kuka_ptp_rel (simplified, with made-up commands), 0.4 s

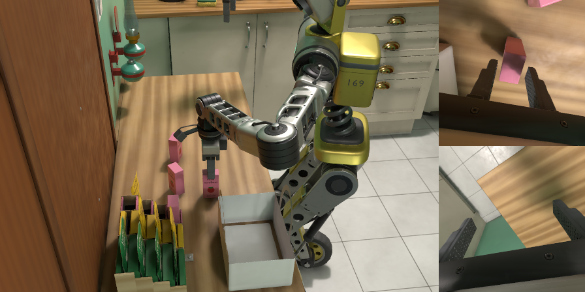R joints 146 66 -127 104 114 -101 33, 380 -349 308, 0 0 -100, 0 100 0, 110. L joints 102 82 -113 132 -96 81 65, 306 308 97, 0 0 -100, 24 -97 0, 41. Torso joints 396. Base. Camera 61 1336 949, 17 -79 -59, -98 -21 0

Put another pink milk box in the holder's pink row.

L: PTP_REL {A1 -1.85, A2 -0.60, A3 -0.98, A4 -0.60, A5 -1.92, A6 -1.95, A7 0.67}
L: GRIP(34.6)
